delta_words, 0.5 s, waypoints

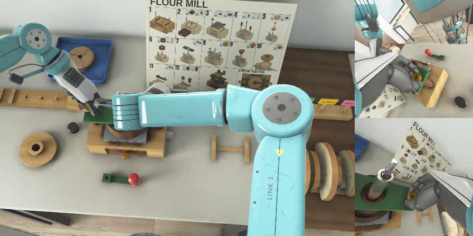R -43 748 364, -1 100 0, 52 1 86, 22, tips 16 28 124, 24 64 125, 6 66 124. L -222 747 376, 1 100 1, -86 0 51, 21, tips 17 -29 124, 24 -66 125, 6 -65 124. Base. Camera 918, 1 91 42, 100 -2 0

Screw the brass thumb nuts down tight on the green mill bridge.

R right 2 near 2 cw 15 open 2t500499500i500502500m500502500 L right 2 near 2 cw 16 open 3t500501500i500499500m500499500 B500500500
